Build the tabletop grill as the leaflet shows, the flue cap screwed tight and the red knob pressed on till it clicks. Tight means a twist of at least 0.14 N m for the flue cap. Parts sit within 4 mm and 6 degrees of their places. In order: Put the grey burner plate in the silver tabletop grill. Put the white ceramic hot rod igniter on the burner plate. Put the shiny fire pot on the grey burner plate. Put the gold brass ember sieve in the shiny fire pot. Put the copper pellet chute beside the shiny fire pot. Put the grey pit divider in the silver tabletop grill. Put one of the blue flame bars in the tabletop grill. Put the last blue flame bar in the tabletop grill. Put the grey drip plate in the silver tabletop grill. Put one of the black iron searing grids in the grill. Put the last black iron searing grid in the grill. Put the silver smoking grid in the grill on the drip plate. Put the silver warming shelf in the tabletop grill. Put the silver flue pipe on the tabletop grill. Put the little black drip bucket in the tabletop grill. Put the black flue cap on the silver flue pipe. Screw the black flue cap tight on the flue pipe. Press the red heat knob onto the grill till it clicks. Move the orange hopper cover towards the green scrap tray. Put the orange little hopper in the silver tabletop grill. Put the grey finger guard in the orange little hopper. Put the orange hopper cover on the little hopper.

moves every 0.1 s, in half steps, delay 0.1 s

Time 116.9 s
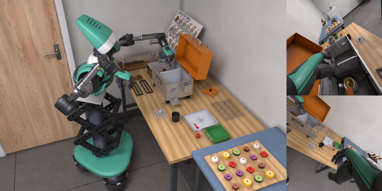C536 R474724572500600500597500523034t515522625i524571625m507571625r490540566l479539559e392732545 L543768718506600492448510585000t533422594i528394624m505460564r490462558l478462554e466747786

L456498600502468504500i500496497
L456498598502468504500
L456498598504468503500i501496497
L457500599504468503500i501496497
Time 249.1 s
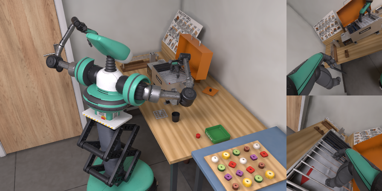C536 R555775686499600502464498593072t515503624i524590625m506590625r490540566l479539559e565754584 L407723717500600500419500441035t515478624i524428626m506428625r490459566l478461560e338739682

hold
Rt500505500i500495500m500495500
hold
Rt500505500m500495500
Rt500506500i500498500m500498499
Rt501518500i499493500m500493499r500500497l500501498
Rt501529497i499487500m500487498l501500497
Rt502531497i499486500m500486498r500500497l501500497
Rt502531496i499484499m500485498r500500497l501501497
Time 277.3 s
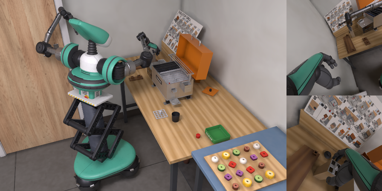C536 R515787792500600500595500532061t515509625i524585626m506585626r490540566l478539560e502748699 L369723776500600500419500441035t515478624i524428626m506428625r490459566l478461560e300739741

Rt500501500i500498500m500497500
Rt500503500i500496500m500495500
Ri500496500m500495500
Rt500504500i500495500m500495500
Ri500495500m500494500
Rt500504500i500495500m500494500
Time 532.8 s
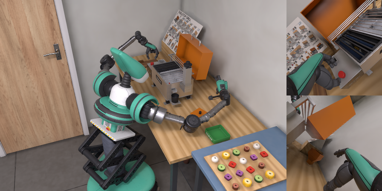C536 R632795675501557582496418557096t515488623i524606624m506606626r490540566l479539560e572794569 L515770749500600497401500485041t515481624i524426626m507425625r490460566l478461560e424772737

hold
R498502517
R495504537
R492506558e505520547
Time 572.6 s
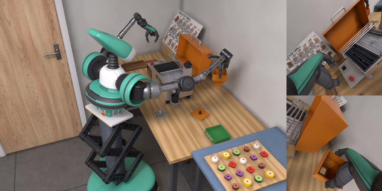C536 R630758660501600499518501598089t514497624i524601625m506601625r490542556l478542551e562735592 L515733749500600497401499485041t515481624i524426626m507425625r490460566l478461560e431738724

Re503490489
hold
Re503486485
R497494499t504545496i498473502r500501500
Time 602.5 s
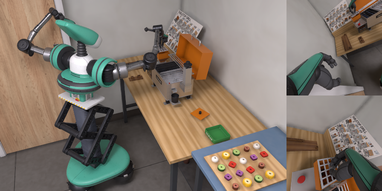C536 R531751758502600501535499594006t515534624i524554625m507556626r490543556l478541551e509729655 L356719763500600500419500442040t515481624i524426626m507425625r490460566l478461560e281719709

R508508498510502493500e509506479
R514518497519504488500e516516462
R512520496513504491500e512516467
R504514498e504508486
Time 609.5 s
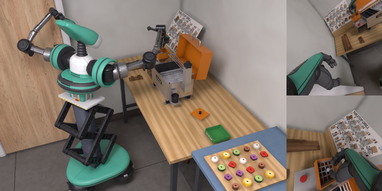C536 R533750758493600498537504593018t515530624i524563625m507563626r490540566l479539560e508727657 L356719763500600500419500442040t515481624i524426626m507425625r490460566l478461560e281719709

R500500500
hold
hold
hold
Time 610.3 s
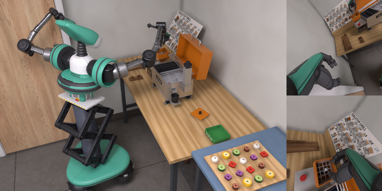C536 R534745756493600498537504593029t515525624i524569625m507569625r490540566l479539559e508725657 L356719763500600500419500442040t515481624i524426626m507425625r490460566l478461560e281719709

R535454425501508497500
R541464411501510497500
R547476401499510498500
R549478400498510501500e515494422
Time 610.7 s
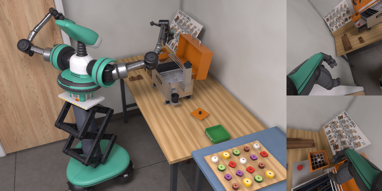C536 R542736740495600499543503590032t515523624i524571625m507570625r490540566l479539559e512723647 L356719763500600500419500442040t515481624i524426626m507425625r490460566l478461560e281719709

R549478400498510501500e510498425
R546478399499510498500e508498430
R546478399499510498500
R549478400499510498500
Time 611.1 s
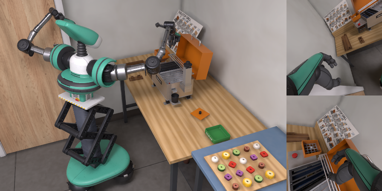C536 R553731717496600499551503586032t515523624i524571625m507570625r490540566l479539559e515723627 L356719763500600500419500442040t515481624i524426626m507425625r490460566l478461560e281720709

R549478400500510500500
R547480401499510498500
R546478399499510498500
R548478398499510498500
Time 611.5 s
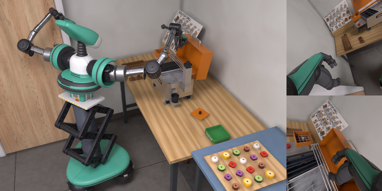C536 R562727698497600500556502583032t515523624i524571625m507570625r490540566l479539559e514724618 L356719763500600500419500442040t515481624i524426626m507425625r490460566l478461560e281720709

R548478398499510498500
R549480400499510498500
R547480401499510498500
R549480400499512498500
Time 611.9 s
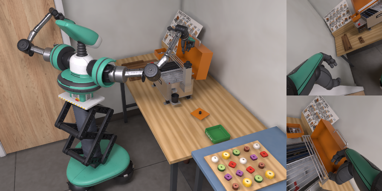C536 R573723677498600500562501578032t515523624i524571625m507570625r490540566l479539559e513724610 L356719763500600500419500442040t515481624i524426626m507425625r490460566l478461560e281720709

R547478401499512498500
R547480401499510498500e493484486
R547480401499510498500
R549480400499510498500
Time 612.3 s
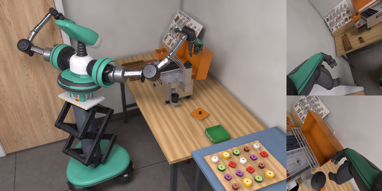C536 R583718656499600500568501573032t515523624i524571625m507570625r490540566l479539559e512722606 L356719763500600500419500442040t515481624i524426626m507425625r490460566l478461560e281720709

R545486406499510498500
R544494411499510498500
R537510424499510498500
R531528439499508498500
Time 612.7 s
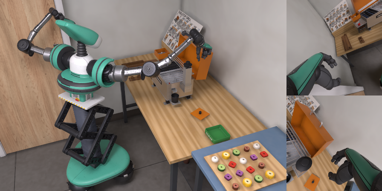C536 R593716637499600500573500568032t515523624i524571625m507570625r490540566l479539559e511717607 L356719763500600500419500442040t515481624i524426626m507425625r490460566l478461560e281719709

R521552455
R515572469499502498500
R510590484
R503602494
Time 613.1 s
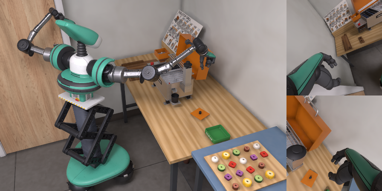C536 R598731628500600500575500566032t515523624i524571625m507570625r490540566l479539559e510724599 L356719763500600500419500442040t515481624i524426626m507425625r490460566l478461560e281719709

R500610500499500498500
R498610501
R499610503
R499612503
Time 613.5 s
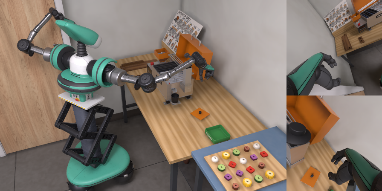C536 R597754628500600499575500566032t515523624i524571625m507570625r490540566l479539559e504729587 L356719763500600500419500442040t515481624i524426626m507425625r490460566l478461560e281719709

R501614502
R501614502e490512481
R501612502
R501612502
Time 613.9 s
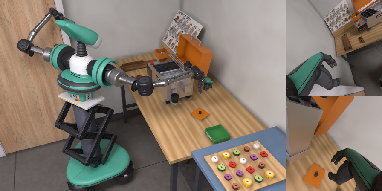C536 R597775628500600499575500566032t515523624i524571625m507570625r490540566l479539559e501731583 L356719763500600500419500442040t515481624i524426626m507425625r490460566l478461560e281720709

R500612500
R501608502
R501590502
R502566499
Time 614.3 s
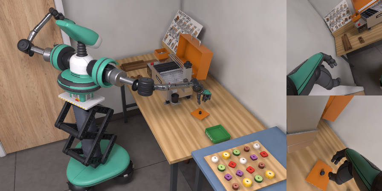C536 R597798628500600500575500566032t515523624i524571625m507570625r490540566l479539559e502733584 L356719763500600500419500442040t515481624i524426626m507425625r490460566l478461560e281720710

R500534500
hold
hold
hold
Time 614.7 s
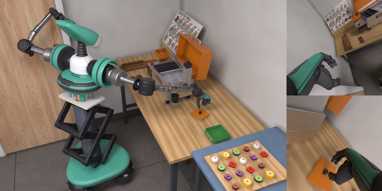C536 R597805628500600500575500566032t515523624i524571625m507570625r490540566l479539559e503734586 L356719763500600500419500442040t515481624i524426626m507425625r490460566l478461560e281720710

R500500500500502500500
hold
hold
hold
R495520496
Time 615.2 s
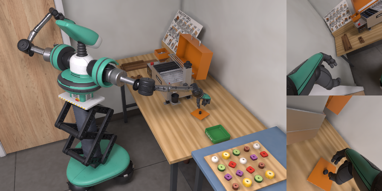C536 R597805628500600500576500565032t515523624i524571625m507570625r490540566l479539559e503734586 L356719763500600500419500442040t515481624i524426626m507425625r490460566l478461560e281720710

R494540492500502500500
R495548494
R499540498
R498536501
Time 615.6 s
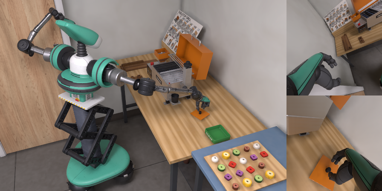C536 R596811627500600500576500565032t515523624i524571625m507570625r490540566l479539559e504734587 L356719763500600500419500442040t515481624i524426626m507425625r490460566l478461560e281720710

R498532501
R499520498
hold
R500500500
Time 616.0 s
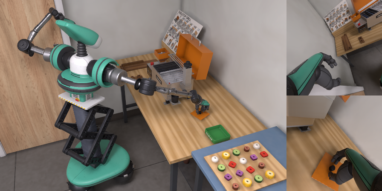C536 R596818627500600500576500565032t515523624i524571625m507570625r490540566l479539559e505736589 L356719763500600500419500442040t515481624i524426626m507425625r490460566l478461560e281720710

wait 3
R500500500t500505500i499495500m500495500
R500502500
Ri500495500m500495500
Rt500504500i500495500m500495500
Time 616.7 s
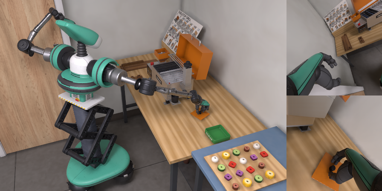C536 R596818627500600500576500565026t515526624i524567625m507567625r490540566l479539559e505736589 L356719763500600500419500442040t515481624i524426626m507425625r490460566l478461560e281720710

Ri500495500m500495500
Rt500503500i500495500m500495500
Rt500498500i500495500m500494500
Ri500495500m500495500
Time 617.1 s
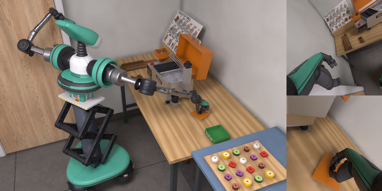C536 R596818627500600500576500565016t515530624i524561625m507560625r490540566l479539559e505736589 L356719763500600500419500442040t515481624i524426626m507425625r490460566l478461560e281720710

Ri500495500m500494500
Ri500495500m500500499
Ri500494500
Rt500502500i500498500m499498499
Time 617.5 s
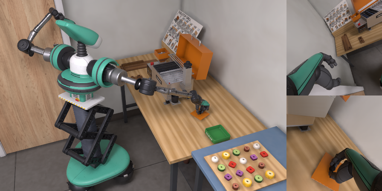C536 R596818627500600500576500565014t515527624i524555626m507557625r490540566l479539559e505736589 L356719763500600500419500442040t515481624i524426626m507425625r490460566l478461560e281720710

R500496500t501508499i499498499m499494499r500500499l500500499
R500484500t501509498i499498498r500500497l500500497
R499474498t501509498i499497498m500495498l501500497
R500478500t500510497i499496498m500494497r500500497
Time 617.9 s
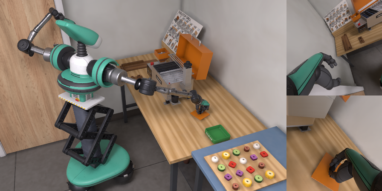C536 R596816627500600500576500565011t515529624i524554625m506555626r490540564l479539558e504735588 L356719763500600500419500442040t515481624i524426626m507425625r490460566l478461560e282720710

R500488500t500511497i499495498m500493497r500500497l501501497
Rt500513497i499495498
Rt500514496i499494498m499492496r500500497
Rt501516495m499491495r500500497l500500498
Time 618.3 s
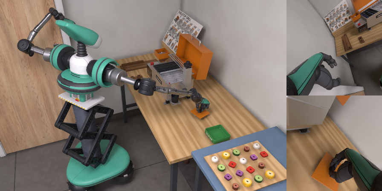C536 R596814627500600500576500565010t515530624i524553625m507555626r490540561l479540554e504735588 L356719763500600500419500442040t515481624i524426626m507425625r490460566l478461560e281720710

Rm499490495l500500498
Ri498494497r500501497l500500498
Rl500501499
hold
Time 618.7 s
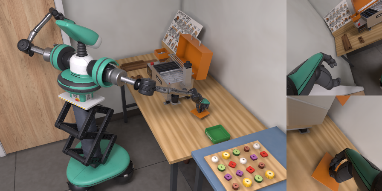C536 R596814627500600500576500565009t515530624i524553625m506555625r490541558l479540552e504735588 L356719763500600500419500442040t515481624i524426626m507425625r490460566l478461560e281720710

Rt500515496r499501499l500501499
hold
R498498501
R498486501t500515495i499495498r500501499l500501500
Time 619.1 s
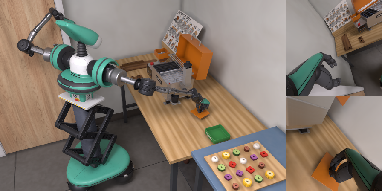C536 R596814627500600500576500565009t515530624i523553624m506555625r490542557l479541551e504735588 L356719763500600500419500442040t515481624i524426626m507425625r490460566l478461560e281720710

R500464500
R500434500
R497406499
R496388497
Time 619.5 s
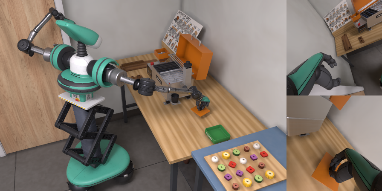C536 R596807627500600500576500565009t515530624i524553624m506555625r490543556l478542551e503733585 L356719763500600500419500442040t515481624i524426626m507425625r490460566l478461560e281720710

R499384498
R500386500e494498489
R500386500
R500384500m499489494
